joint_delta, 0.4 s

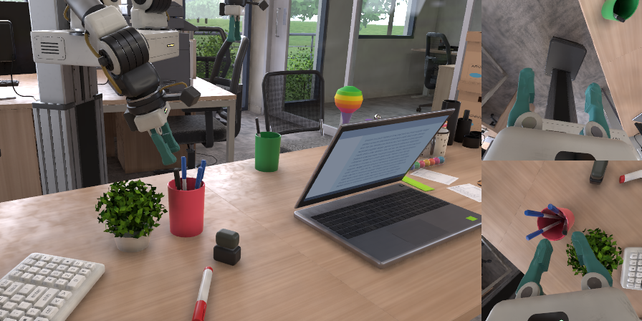R joints 89 68 46 90 -32 42 -48, 375 -500 930, 29 25 -92, 19 -96 -20, 28. L joints -19 2 -8 131 0 47 11, 350 120 1106, 0 0 -100, 0 -100 0, 72. Torso joints 770. Camera 651 -1212 1171, -19 93 -32, 98 21 3

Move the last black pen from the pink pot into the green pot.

R462564470457489469490500 L500500500500500500499500
